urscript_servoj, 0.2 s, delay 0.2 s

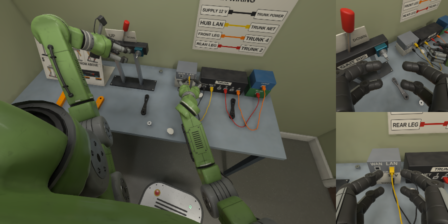R joints -38 3 27 83 -15 -62 140, 636 104 927, 90 17 -40, 18 -98 0, 31, tips 18 -23 147, 18 23 147, -18 24 147, -18 -23 147. L joints 43 -12 96 47 90 -125 90, 544 389 1105, 71 -30 -64, -39 -92 0, 32, tips 18 24 130, 18 -24 131, -18 -24 131, -18 23 131. Torso joints 654. Base. Camera 98 26 1487, 50 19 -84, 35 -94 0
servoj([-0.6680, 0.0474, 0.4656, 1.4523, -0.2705, -1.0888, 2.4349]) # right
rq_move(193) # right
set_thumb([0.018, -0.023, 0.147]) # right
set_index([0.018, 0.023, 0.147]) # right
set_middle([-0.018, 0.024, 0.147]) # right
set_ring([-0.018, -0.023, 0.147]) # right
servoj([0.7509, -0.2149, 1.6839, 0.8160, 1.5631, -2.1854, 1.5626]) # left
rq_move(191) # left
set_thumb([0.018, 0.024, 0.130]) # left
set_index([0.018, -0.024, 0.131]) # left
set_middle([-0.018, -0.024, 0.131]) # left
set_ring([-0.018, 0.023, 0.131]) # left
set_torso([0.654])
set_base([0.000, 0.000, 0.0000])

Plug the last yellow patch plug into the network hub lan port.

servoj([-0.7331, -0.0946, 0.6559, 1.6026, 0.0082, -1.5811, 2.5037]) # right
set_thumb([0.018, -0.024, 0.146]) # right
set_middle([-0.018, 0.024, 0.146]) # right
servoj([0.7501, -0.2140, 1.6826, 0.8162, 1.5609, -2.1839, 1.5619]) # left
set_middle([-0.018, -0.024, 0.130]) # left
